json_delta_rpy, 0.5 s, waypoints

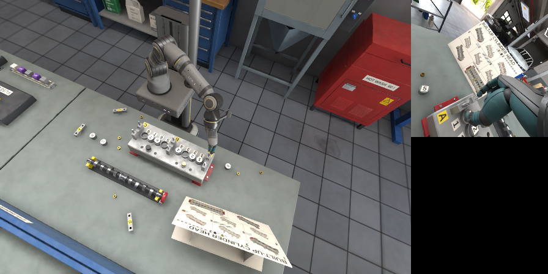R 366 463 206, 0 -1 -100, 90 43 0, 25, tips 13 13 105, 13 65 105, 5 36 62. Base. Camera 757 521 990, -47 -11 -87, -41 91 10

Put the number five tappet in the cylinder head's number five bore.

{"arm": {"position": {"x": -30.8, "y": 114.3, "z": -147.8}, "rotation": {"roll": 0.6, "pitch": 0.0, "yaw": 34.0}, "grip": 0.32, "thumb": {"thumb_x": 0.2, "thumb_y": 0.1, "thumb_z": 0.0}, "index": {"index_x": 0.2, "index_y": 0.0, "index_z": 0.0}, "middle": {"middle_x": -0.3, "middle_y": 0.6, "middle_z": -0.4}}, "base": {"forward": 0.0, "left": 0.1, "turn_left": 0.0}}
